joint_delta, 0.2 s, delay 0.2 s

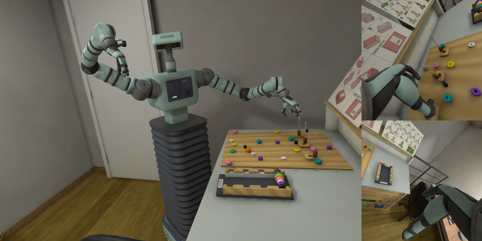R joints 39 127 -9 101 150 -91 42, 339 -422 514, 0 0 -100, 100 0 0, 81, tips 13 -10 103, 18 89 104, 3 90 105. L joints 35 47 -8 85 68 -92 44, 564 396 155, 0 0 -100, -100 -9 0, 35, tips 13 -6 97, 13 -70 94, 5 -37 62. Torso joints 398. Base. Camera 1289 -704 565, -84 47 -29, 52 85 -13

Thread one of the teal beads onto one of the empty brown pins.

L447453477434407649421489t500491494i500506498m500501501 B500500500
